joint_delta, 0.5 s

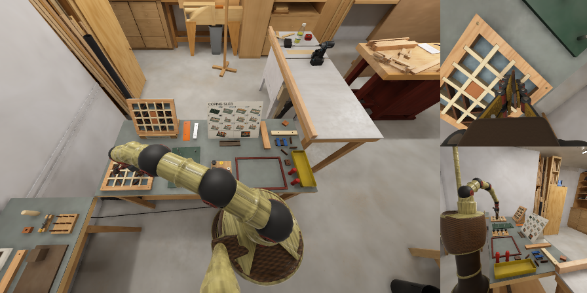R joints -53 62 20 47 0 50 109, 496 629 927, 0 1 -100, -83 -56 -1, 7. Torso joints 416. Base. Camera 44 189 1890, 48 -11 -87, -22 -98 1

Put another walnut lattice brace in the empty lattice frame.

R501504502499501494498493 B500500500
